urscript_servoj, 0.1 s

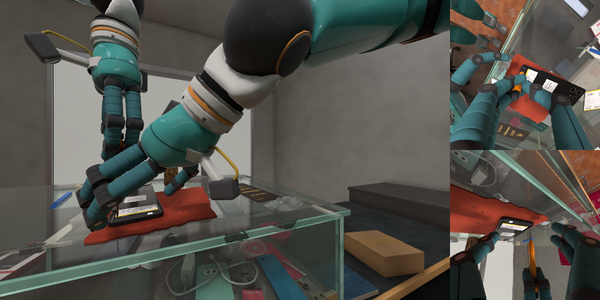R joints 115 59 -100 134 47 -48 -6, 429 -7 47, 56 46 -69, -63 77 0, 85, tips 0 -51 145, 12 51 147, -12 51 147. L joints 122 41 -91 84 -61 86 92, 461 30 110, -1 0 -100, 89 46 0, 0, tips 0 3 143, 12 -6 145, -12 -5 145. Torso joints 484. Base. Head -22 0. Camera 191 -34 113, 92 -38 0, -38 -92 0
servoj([2.0031, 1.0342, -1.7393, 2.3450, 0.8256, -0.8303, -0.0981]) # right
rq_move(83) # right
set_thumb([0.000, -0.051, 0.145]) # right
set_index([0.012, 0.051, 0.147]) # right
set_middle([-0.012, 0.051, 0.147]) # right
servoj([2.1212, 0.7207, -1.5833, 1.4605, -1.0684, 1.5052, 1.6043]) # left
rq_move(255) # left
set_thumb([0.000, 0.003, 0.143]) # left
set_index([0.012, -0.006, 0.145]) # left
set_middle([-0.012, -0.005, 0.145]) # left
set_torso([0.484])
set_base([0.000, 0.000, 0.0000])
set_head([-0.3912, 0.0005])

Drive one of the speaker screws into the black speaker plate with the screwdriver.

set_thumb([0.000, -0.052, 0.146]) # right
servoj([2.1597, 0.7207, -1.6440, 1.4644, -1.0307, 1.4740, 2.0271]) # left
set_thumb([0.000, 0.000, 0.142]) # left
set_index([0.012, -0.003, 0.144]) # left
set_middle([-0.012, -0.004, 0.144]) # left
